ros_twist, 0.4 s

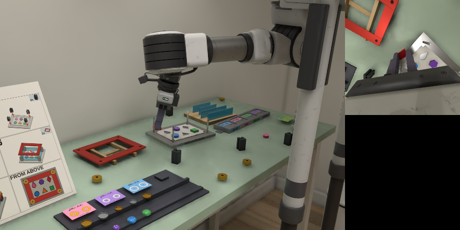R 633 89 69, 16 15 -98, 68 -73 0, 19. Base. Camera -194 942 499, 63 -71 -32, -74 -67 3

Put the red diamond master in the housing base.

twist: {linear: {x: 0.010, y: -0.240, z: -0.001}, angular: {x: 0.03, y: -0.02, z: -0.50}}
gripper: {position: 0.010}
cmd_vel: {linear: {x: 0.000, y: 0.000}, angular: {z: 0.000}}
